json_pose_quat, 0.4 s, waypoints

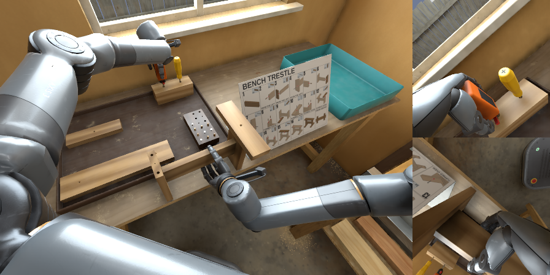R 441 100 944, 74 67 -1, 0 -1 -100, 63, tips 17 5 124, 27 84 125, 6 84 124, -16 85 121. L 768 429 1003, -2 -1 -100, -78 -63 2, 62, tips 17 -8 124, 27 -86 125, 6 -86 124, -16 -86 121. Base. Camera 119 20 1498, 57 17 -80, 29 -96 0
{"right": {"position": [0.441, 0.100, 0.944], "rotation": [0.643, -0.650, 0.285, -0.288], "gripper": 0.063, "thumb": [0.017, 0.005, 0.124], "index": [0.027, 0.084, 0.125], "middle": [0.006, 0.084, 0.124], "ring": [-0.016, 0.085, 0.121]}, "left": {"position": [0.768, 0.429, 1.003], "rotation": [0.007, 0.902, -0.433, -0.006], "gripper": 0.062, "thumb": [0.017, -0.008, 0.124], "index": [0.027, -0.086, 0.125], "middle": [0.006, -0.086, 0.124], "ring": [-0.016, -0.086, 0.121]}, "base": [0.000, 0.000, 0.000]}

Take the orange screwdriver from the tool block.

{"right": {"position": [0.441, 0.099, 0.939], "rotation": [0.641, -0.651, 0.288, -0.286], "gripper": 0.048, "thumb": [0.021, 0.056, 0.111], "index": [0.028, 0.061, 0.122], "middle": [0.003, 0.071, 0.121], "ring": [-0.020, 0.079, 0.121]}, "left": {"position": [0.769, 0.430, 1.000], "rotation": [0.008, 0.902, -0.433, -0.007], "gripper": 0.058, "thumb": [0.017, -0.007, 0.124], "index": [0.027, -0.081, 0.125], "middle": [0.006, -0.081, 0.124], "ring": [-0.016, -0.081, 0.121]}}
